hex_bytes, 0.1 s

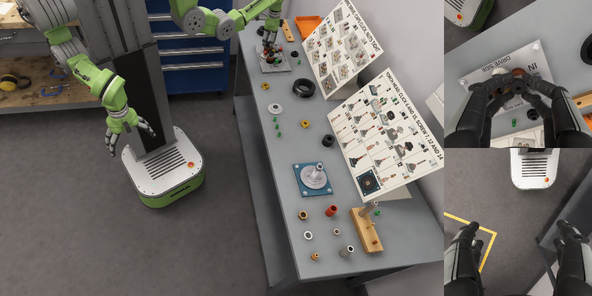R -293 796 553, 0 100 1, 83 0 55, 126, tips 18 -74 147, 18 74 147, -18 74 147, -18 -74 147. L 261 889 1232, 0 100 0, 34 0 94, 13, tips 18 14 147, 18 -14 146, -18 -14 146, -18 14 147. Base. Camera 1761, 2 83 55, 100 -2 0

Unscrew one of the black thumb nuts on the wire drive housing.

8008008008008008000008008008008008008008008008008008008007FE7FD7F3811803AB7E70800800800800800800800800800800800800800800800
